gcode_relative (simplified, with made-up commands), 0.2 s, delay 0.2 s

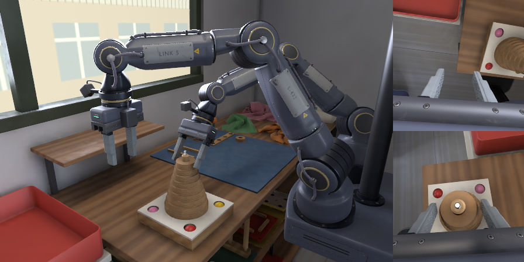R 433 288 205, 3 57 -82, 100 -4 0, 76. L 433 522 309, -1 -1 -100, 4 -100 0, 50. Base. Camera -85 923 591, 57 -75 -34, -80 -60 0

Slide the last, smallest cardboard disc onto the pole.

T1 G91 G1 X-0.2 Y-15.1 Z7.2
